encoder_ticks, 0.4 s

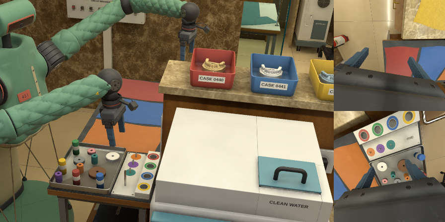R joints 111 53 -92 111 102 -94 51, 719 -242 146, 12 2 -99, 14 -99 0, 85. L joints 139 66 -123 101 110 -98 31, 699 502 184, 0 0 -100, 0 -100 0, 110. Torso joints 450. Base. Camera 1360 -1414 998, -32 81 -49, 92 39 4
3311,2651,1003,3311,3204,974,2626,85,3626,2799,643,3199,3298,933,2400,110,450,0,0,2048

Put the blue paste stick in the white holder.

3296,2696,1006,3325,3177,985,2575,58,3626,2798,643,3199,3298,932,2400,110,450,0,0,2048
